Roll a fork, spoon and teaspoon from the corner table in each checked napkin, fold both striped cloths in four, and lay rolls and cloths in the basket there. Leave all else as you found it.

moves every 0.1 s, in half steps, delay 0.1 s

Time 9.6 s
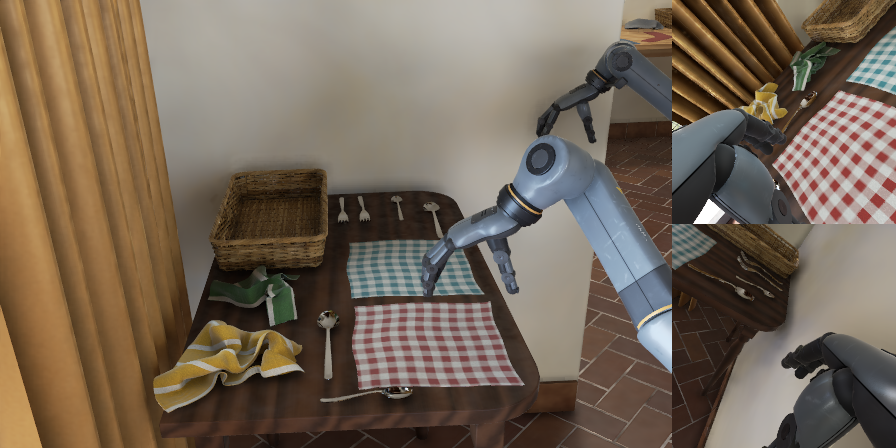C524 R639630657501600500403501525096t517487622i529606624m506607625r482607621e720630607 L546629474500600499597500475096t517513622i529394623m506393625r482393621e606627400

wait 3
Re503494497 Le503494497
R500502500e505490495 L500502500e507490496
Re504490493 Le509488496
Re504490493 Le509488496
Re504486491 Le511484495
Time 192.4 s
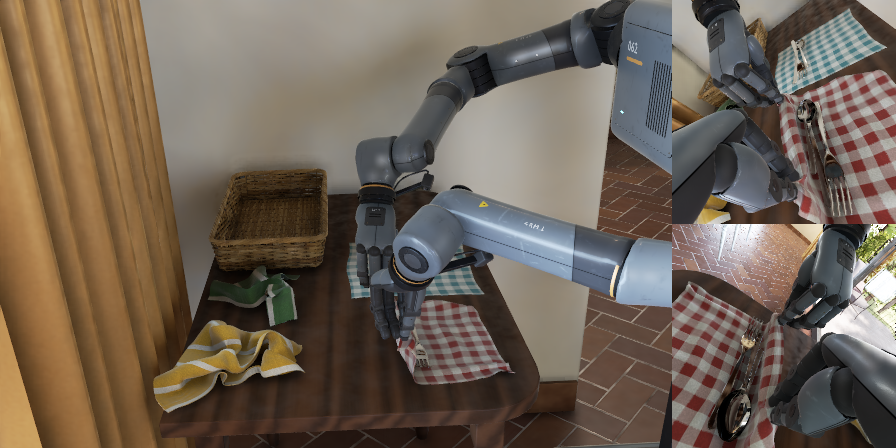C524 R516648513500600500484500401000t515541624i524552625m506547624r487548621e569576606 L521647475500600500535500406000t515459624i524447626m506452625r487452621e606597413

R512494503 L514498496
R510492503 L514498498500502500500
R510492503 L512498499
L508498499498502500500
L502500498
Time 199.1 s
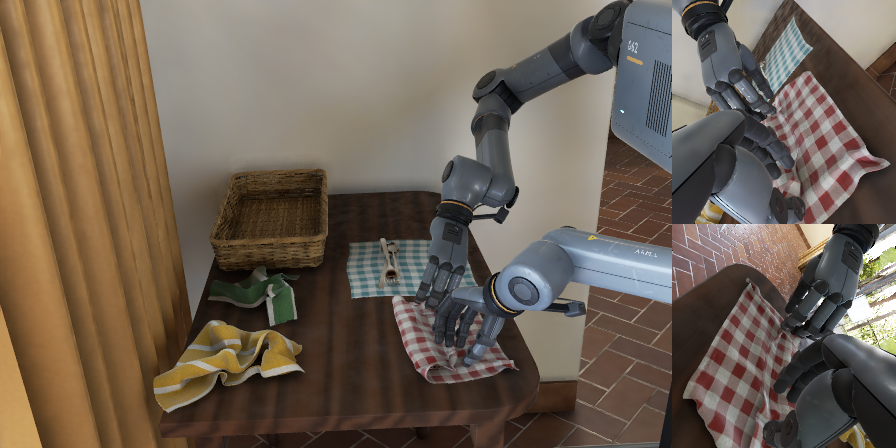C524 R540656514468595500490496401029t517524624i526569624m506570625r485570621e585590619 L545657475469595499521506402029t517476623i526430625m506431624r485430621e635596404

R532496496504482479500e465448494 L532496496497512478500
R532500496504482479500 L532498498499512478500
R534504494504482479500 L534504498500514480500
R535508492504482479500 L534506498498514480500
R537514492504482479500 L536510500498512480500
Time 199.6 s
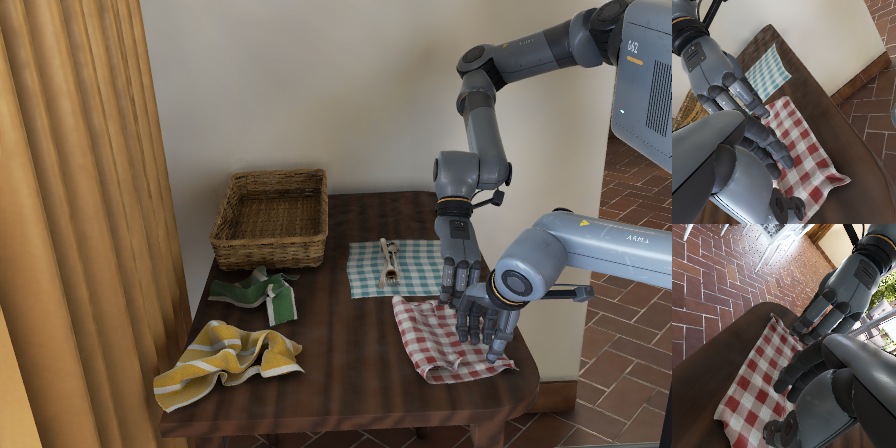C524 R549656512487599499507500400029t517524624i526569624m506570625r485570621e576577617 L554656474487599500510501401029t517476623i526430625m506431624r485430621e631590401

R535518492502484482500 L534514500498512482500
R522512495501490488500 L522510499499508488500
hold
hold
hold
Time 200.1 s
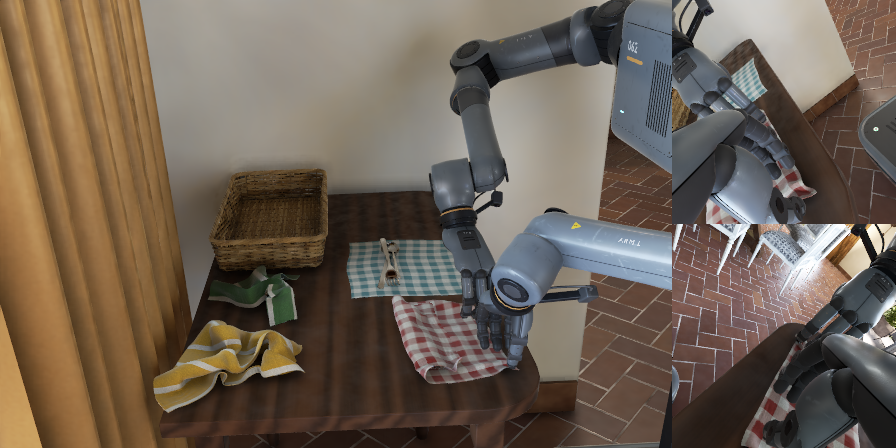C524 R556659511500600500519500402029t517524624i526569624m506570625r485570621e572575613 L561658474500600499502499400029t517476623i526430625m506431624r485430621e629589401

R509504505500498500500 L501504510
R517510506500494500500 L502510518
R513512505 L502512518
R506512503500496500500 L501512510
R502514502 L500512504
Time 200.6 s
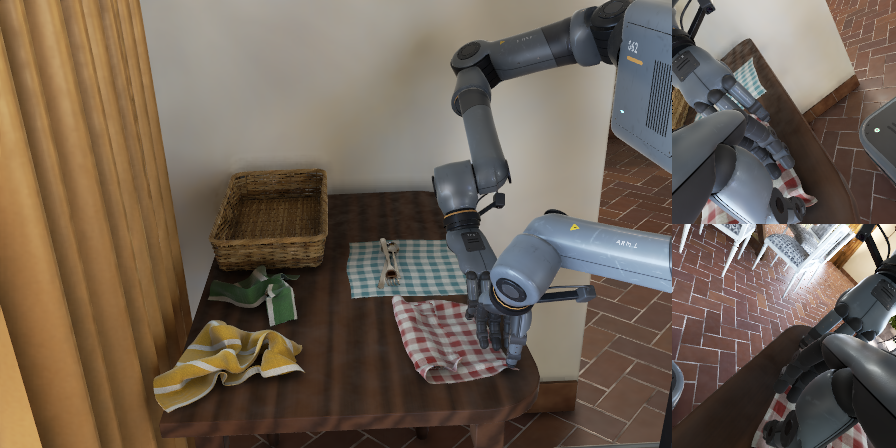C524 R559661512500600500521500402029t517524624i526569624m506570625r485570621e572575613 L562660477500600499502499400029t517476623i526430625m506431624r485430621e628591402

R500514500 L500514502
R500514500 L500516500
R500514500 L500514500
R500510500 Lt500499500
hold
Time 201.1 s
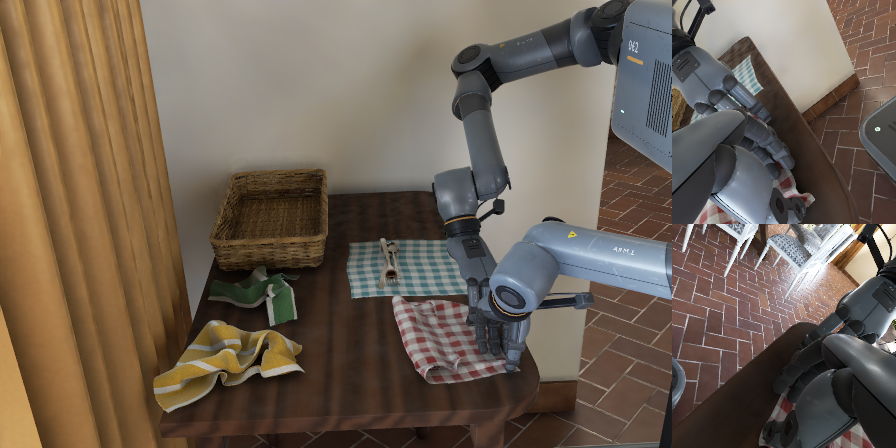C524 R559663512499600500523500403029t517524624i526569624m506570625r485570621e572577612 L562663477499600499502499400030t517477623i526431624m506431624r485430621e628593403

L500510498
Lm500499501
Rt500504500i500498500m500497500r500497500 Lt500497500i500502500m500502500r500503500
R500510498t500506500i500496500m500495500r500495500 L500510500t500495500i500504500m500504500r500505500
R500510496m500495500r500495500 Lm500504500r500505500
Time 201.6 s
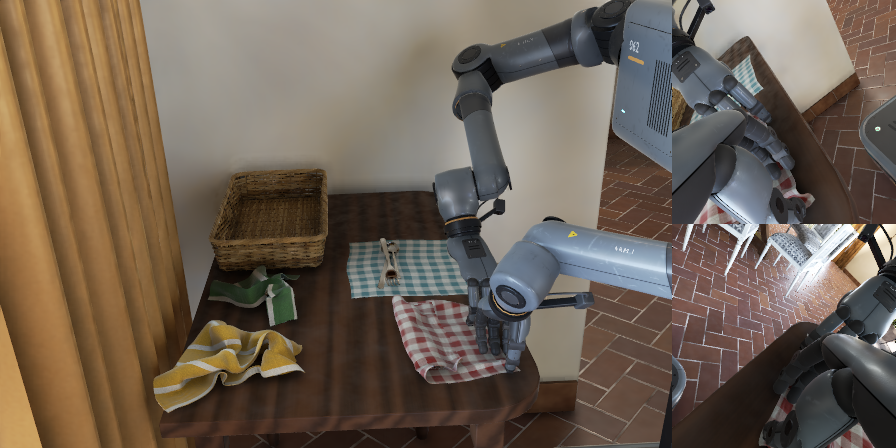C524 R559663512499600500522501403027t517524624i525567624m506567625r486568621e572577612 L562663478499600499502499400029t517477624i525431624m506433624r486433621e628593403

R499510494t500507499i500496500m500495500r500495500 L500510502i500504500m500504500r500505500
R499512492t500508499i500496500m500495500r500495500 Lt500494500i500504500m500504500r500505500
R499510492t500508499i500496500m500495500r500495500 Lt500493500i500504500m500504500r500505500
R499510494i500496500m500495500r500495500 L500510500i500505500m500504500r500505500
R497510494t501508499i500496500m500495500r500495500 L500510502t500491499i500505500m500505500r500505500
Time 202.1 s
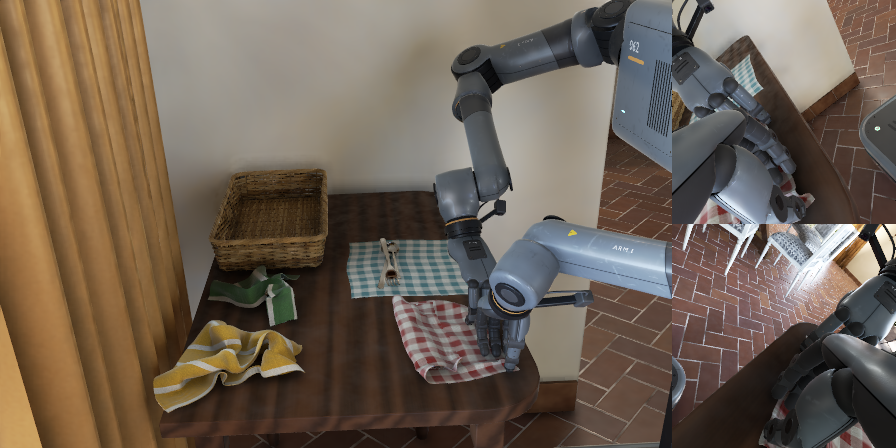C524 R559663511499600501523501403019t516526624i525562624m506560625r486560621e572577611 L562663478499600498502498400022t517476624i525437625m506439624r486440621e628593403

Rt501508499i500496500m500495500r500495500 Lt500490499i500505500m500505500r500505500
Rt501508499i500495500m500495500r500495500 Li500505500m500505500r500506500
R500510498t500508499i500495500m500495500r500495500 Lt500490499i500505500m500505500r500506500
Rt500508499i500495500m500494500r500494500 L500508502t500490499i499505500m500505500r501506500
R500506498t501508500i500495500m500494500r501494500 L500506502t501490499i499506500m500505500r500505500
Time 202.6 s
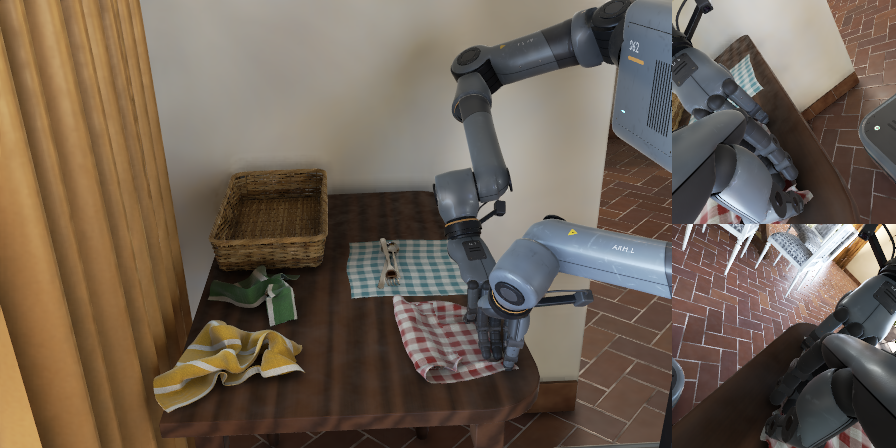C524 R559663510499600501523501403008t516529624i524555625m506552625r487553621e571578611 L562663478499600498502498400010t516471625i524444625m506446625r487448621e628593403

R500504500t501508500i500495500 L500504502t501490499i499506500m500505500
R500500500t501508499i500495499 L500500500t501491499i499506499m500504500
Rt501509499i500496499 Lt500493500m500503500
R500500500t500508499 L502500500
Rt501507498m500498499 Lt501490497i499507498m500504499
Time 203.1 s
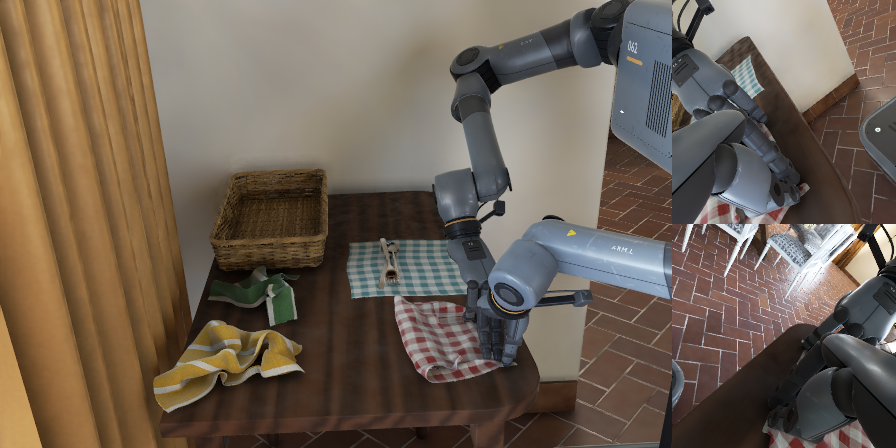C524 R559663510500600500523500403000t516537625i524551625m506548625r487548621e572578611 L562663478500600499502499400000t516463625i524449625m506451625r487452621e628593403

Rt502514495i499492497m500496497 L500500500t502481493i499512495m500506497
Rt503521492i499488495m500493496 Lt503476490i499515494m500507496
Rt503523491i499487494
hold
hold
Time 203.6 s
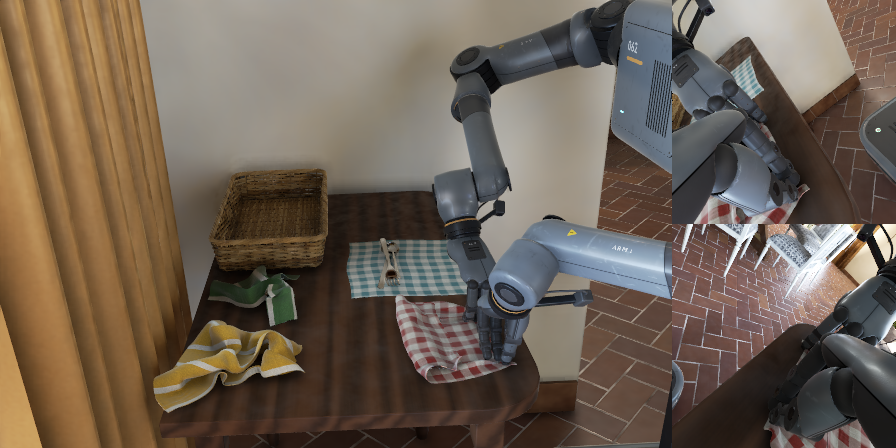C524 R559663510500600500523500403000t516541623i523547624m506548625r487548621e572578611 L562662478500600499502499400000t515460624i524450625m506452625r487452621e628593403

Ri499490496
hold
hold
hold
R500496500 L500498500
R500494500 L500494500
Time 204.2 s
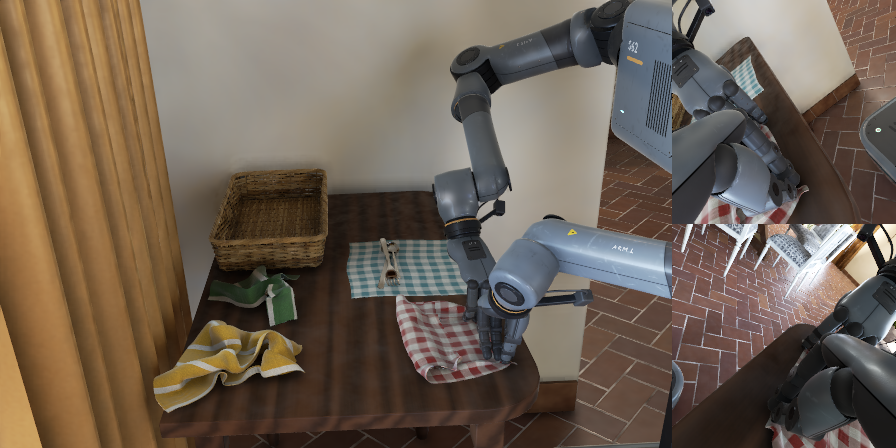C524 R559663510500600500523500403000t515541623i524548624m506548625r487548621e572577611 L562662478500600499502499400000t515459623i524450625m506452625r487452621e628593403

R498490498 L498492500
R498488498 L498490500
R498486500500502500500e496486502 L498486500
R498484502500504500500 L496484500
R496482502500506500500 L494484501
